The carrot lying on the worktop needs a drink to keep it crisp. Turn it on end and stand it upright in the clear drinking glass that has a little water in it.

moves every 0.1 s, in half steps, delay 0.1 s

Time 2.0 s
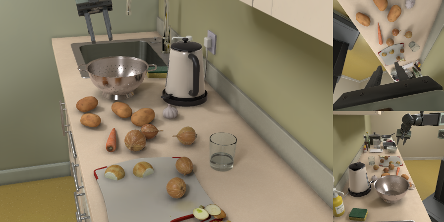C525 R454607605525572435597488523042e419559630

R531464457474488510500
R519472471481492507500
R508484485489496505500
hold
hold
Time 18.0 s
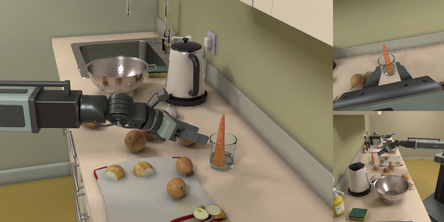C525 R524658542582545534539498408051e443628520

R421490464502500495500
R445494468
R472498473
R492500484
hold
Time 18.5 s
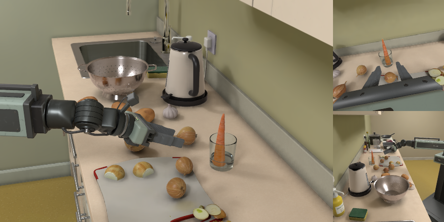C525 R511657535583543535539498408051e430628514

hold
hold
hold
hold
hold
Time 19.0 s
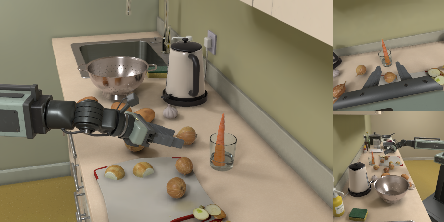C525 R511657534583543535539498408051e430628514

hold
hold
hold
hold
hold
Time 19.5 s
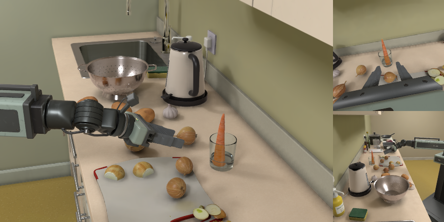C525 R511657534583543535539498408051e430628514

done
